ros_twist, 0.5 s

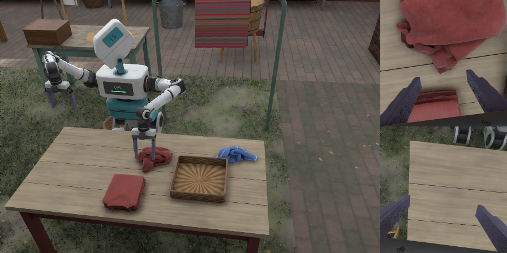R 449 -220 1058, 0 0 -100, 0 100 0, 128. L 605 311 874, 29 2 -96, -4 100 0, 88. Base. Camera 1881 855 2106, -78 -17 -60, -19 98 -3

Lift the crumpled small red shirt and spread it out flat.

right_twist: {linear: {x: 0.000, y: 0.000, z: 0.000}, angular: {x: 0.00, y: 0.00, z: 0.00}}
right_gripper: {position: 0.128}
left_twist: {linear: {x: 0.024, y: 0.002, z: -0.119}, angular: {x: 0.00, y: 0.00, z: 0.00}}
left_gripper: {position: 0.085}
cmd_vel: {linear: {x: 0.000, y: 0.000}, angular: {z: 0.000}}
